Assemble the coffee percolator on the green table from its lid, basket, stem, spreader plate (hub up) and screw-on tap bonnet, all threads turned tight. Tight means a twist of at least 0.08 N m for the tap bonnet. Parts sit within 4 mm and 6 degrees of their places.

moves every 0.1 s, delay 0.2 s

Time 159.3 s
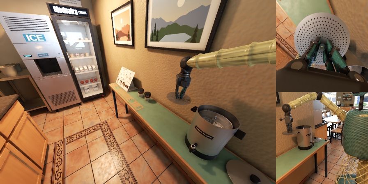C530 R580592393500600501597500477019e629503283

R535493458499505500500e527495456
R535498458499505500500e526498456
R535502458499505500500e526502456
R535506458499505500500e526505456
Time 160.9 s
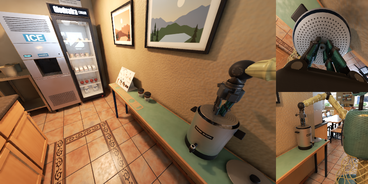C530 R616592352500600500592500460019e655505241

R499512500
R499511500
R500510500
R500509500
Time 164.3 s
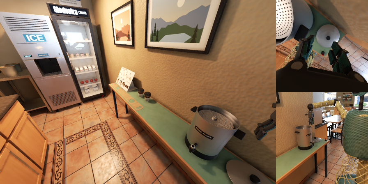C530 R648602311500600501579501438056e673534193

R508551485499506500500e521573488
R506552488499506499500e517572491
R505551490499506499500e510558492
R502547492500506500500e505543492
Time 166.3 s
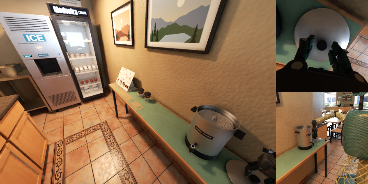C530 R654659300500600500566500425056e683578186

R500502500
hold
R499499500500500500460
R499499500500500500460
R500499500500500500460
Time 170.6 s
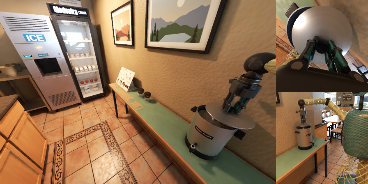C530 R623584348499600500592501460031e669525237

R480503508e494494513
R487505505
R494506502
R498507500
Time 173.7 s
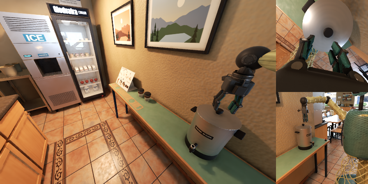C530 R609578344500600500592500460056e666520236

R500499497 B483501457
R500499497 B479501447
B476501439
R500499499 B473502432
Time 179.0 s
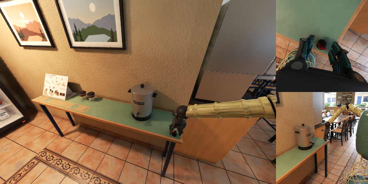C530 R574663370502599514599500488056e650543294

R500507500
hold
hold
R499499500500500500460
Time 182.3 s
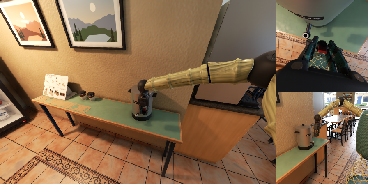C530 R508625391504599513596500470033e597524322

R480495509
R491497505
R498499502
hold
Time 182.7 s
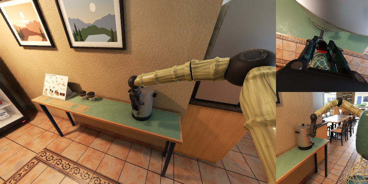C530 R496622397505599513595500468033e588525325

hold
hold
R500500500500501500500
R500505500
R500515499
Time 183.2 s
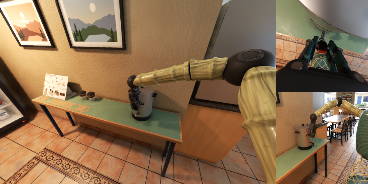C530 R496622397505599514595500468033e588525325

R501524499e501511506
R501528499e501514507
R501525499e500512506
R500518499
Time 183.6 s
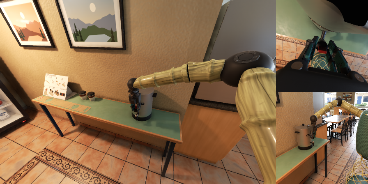C530 R497630397505599513594500467033e588529327

R500512499
R500510500
R500507500
hold
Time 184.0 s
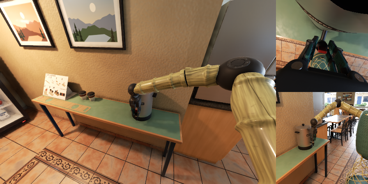C530 R497637396505599514594500467033e587532329

hold
R500502500500500500510
R500500500499498500500
R500490500499492499500
R500479500499484498493e507498497
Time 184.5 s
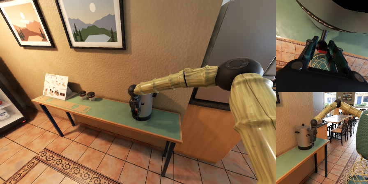C530 R497638396505599513595500468033e587532329

R500479499499470496500e509501498
R499487498498457494500e508507501
R498494499497451493500e508512503
R499499500497454494500e507513504
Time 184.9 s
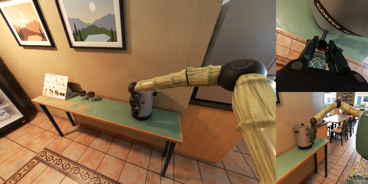C530 R497633396504599513600495501026e590533328

R500500501500504501500e499499500
Re496493498
R499500499501510501500
R500500499500500500503
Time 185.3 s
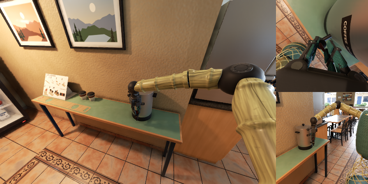C530 R497632396505599512596492527026e590534329

R500500500500500500500
hold
hold
hold
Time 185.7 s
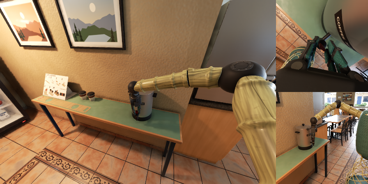C530 R497632396505599513597492525029e590534329

hold
hold
hold
hold
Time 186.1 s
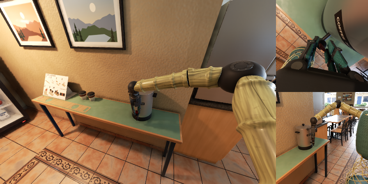C530 R497632396505599513596492525029e591534329

hold
hold
hold
R499500500500497500500
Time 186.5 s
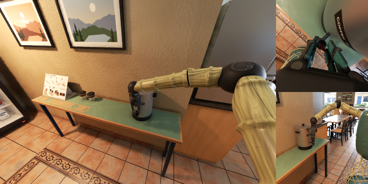C530 R497632396505599513596492525029e591534329

R499500500500481498500e504507502
R500500500499465495500
R500500500498457494500e506512503
R499500500497456494500
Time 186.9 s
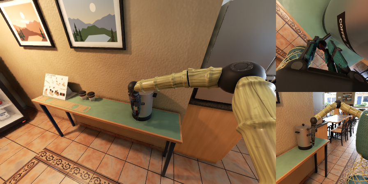C530 R497632396504599513590490543029e592536329

R500501500498454494500e506514504
R500500500498456494500
R500500500499472496500
hold
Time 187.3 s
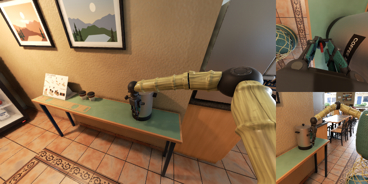C530 R497632396505599513541486590029e594541330

R499500499500499500500
R500500499500500500483
hold
hold
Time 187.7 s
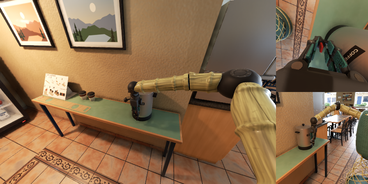C530 R497632396505599513526486596029e594541330

hold
R500500500500504501500
R500500500501521503500e499499500
R500499500502540505500
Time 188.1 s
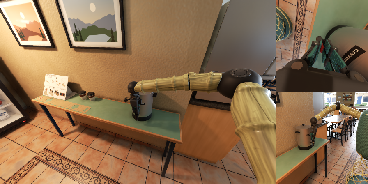C530 R497632396505599513526486595012e594541330

R500499500502548506500e494490498
R499499500502550507500
R499500500503550507500e494488497
R499500500503550507500
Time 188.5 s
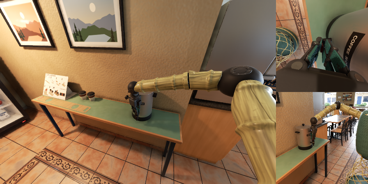C530 R497632396505599513576488564013e592537329

R499500499502550507500e492487496
R499499499502550507500e492488496
R499499499502550506500e491486496
R499499499502550506500
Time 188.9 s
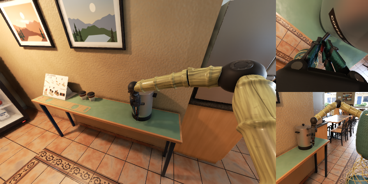C530 R497632396504599513600496494013e589531328

R498499500503550507500e488484495
R498499500503550507500
R498499500503550507500e487484494
R498499501503550507500
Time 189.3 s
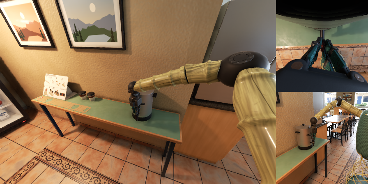C530 R497632396505599513568506427013e583524326

R498499501503550507500e484483493
R499499501502546507515
R499499501502529504500
R500499500501510501500
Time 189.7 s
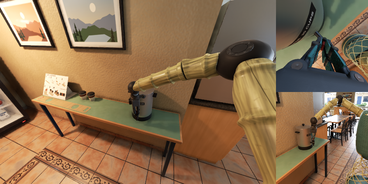C530 R497632396505599513499513401013e577517323

hold
R501500500500496500500
R500501500499478498500e512511505
R499500500498459495500e518518508
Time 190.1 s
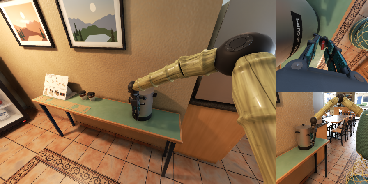C530 R497632396505599513482514403028e575515322

R501500500497450493500e518519508
R500500500497449493500e516519507
R499500500498449493500e515519507
R500500500498449493500
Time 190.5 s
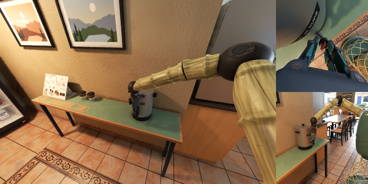C530 R497632396504599513542510410028e583524325

R500501500498449493500e512516505
R500501500497449493500
R500501500497449493500e511517505
R499500500498449493500
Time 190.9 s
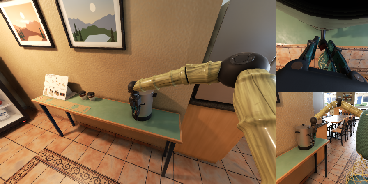C530 R497632396505599513594500465028e588530327

R500500499498448493500e510515504
R500499500497448493500
R500500500497449493500e508515504
R499500500497449493500
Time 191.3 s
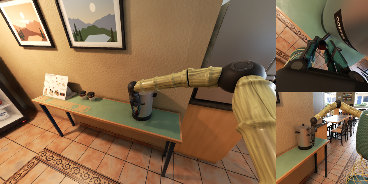C530 R497632396505599513590490542028e592537329

R499501500497449493500e506513503
R500500500498453494485
R500501500499471496500e505508501
R500501500500493499500
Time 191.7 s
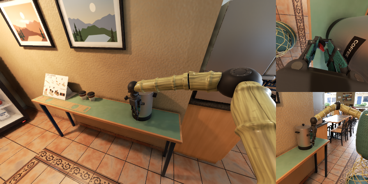C530 R497632396505599513535486593028e595542331

R500501499501520503500
R501500500502541506497e496490498
R500500499502550506500e495490498
R500500499502553506500
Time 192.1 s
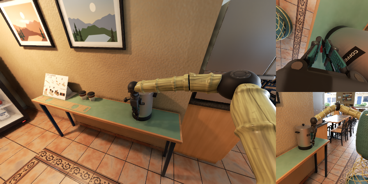C530 R497632396504599513539486591013e594541330

R500500498502553507500e492487497
R499500498503552507500e494489497
R499500498503552507500
R499500499502552507500e490484496
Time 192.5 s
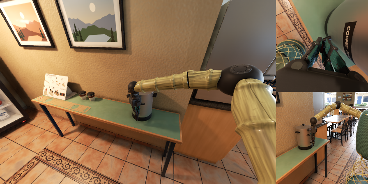C530 R497633397505599513592491537011e592536329

R498499499502552507500e491486496
R498499499503552507500e490486496
R497499499503552507500
R497499499503552507500e486482494
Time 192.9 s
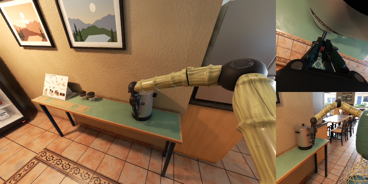C530 R497633396505599513592501461011e587529327

R497499500503553508500
R497499501503552508500e485483494
R498499501502552507500
R498499501502549507517e484483493
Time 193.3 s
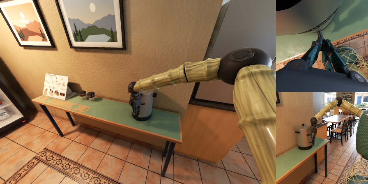C530 R497633396505599513538510408011e581521325

R499499501502531504500
hold
hold
hold
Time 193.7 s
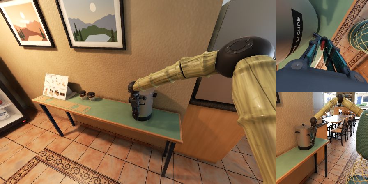C530 R497633396505599513483513402028e576517323

hold
hold
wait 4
R500500500499479498500e510508503
R500500500498457495500e518517507
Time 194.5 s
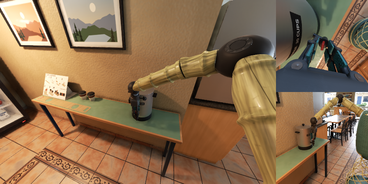C530 R497633396505599513482514402028e576517322

R501501500498449493500e519520508
R500501500498449493500
R499500499498449493500e514518506
R499500499497449493500
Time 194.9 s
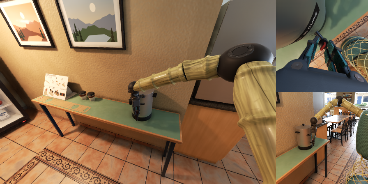C530 R497633396504599513542510410028e583524325

R501501500497449493500e512518506
R500500500498449493500e512518506
R499500500498449493500
R500500500497449493500e508514504
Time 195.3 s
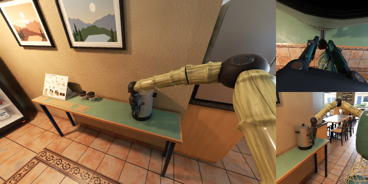C530 R497633396505599513594500465028e589532328

R500499500497449493500e509515504
R500501500498449493500e509515504
R500500500498449493500
R499500500497449493500e506512503
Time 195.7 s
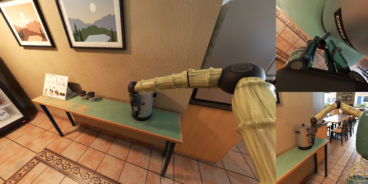C530 R497633396505599513591490541028e593538329

R499500500497448493500
R500501500498452494484e506512502
R500500500499470496500
R500501499500494499500
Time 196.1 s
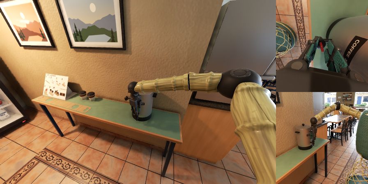C530 R497633396505599513535486593028e595543331

R500501500501521503500e498497500
R500501500502541505500
R501500500502550506500e495488497
R500499500503551507500e496490497
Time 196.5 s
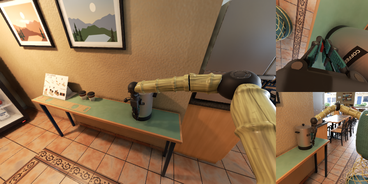C530 R497633396504599513540486591013e594541330

R500499500503551507500
R499499500502552507500e493487497
R499499500502552507500
R499500500503551507500e492486496
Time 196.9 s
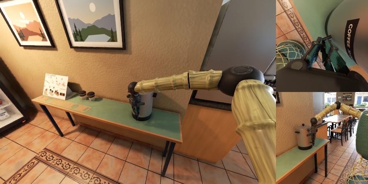C530 R497633396505599513593491536013e591536329

R500500499503551507500e492487496
R500500499502551507500e491487496
R499499500502551507500e489485496
R499499500502551507500e488484495
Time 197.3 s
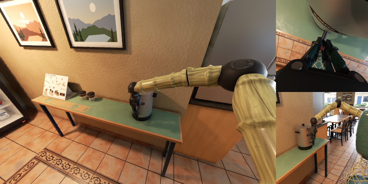C530 R497633396504599513592501460013e588530327

R499499500503551507500e487483494
R499499500503551507500
R500499500502551507500e484482493
R500499500502548506516e485484494
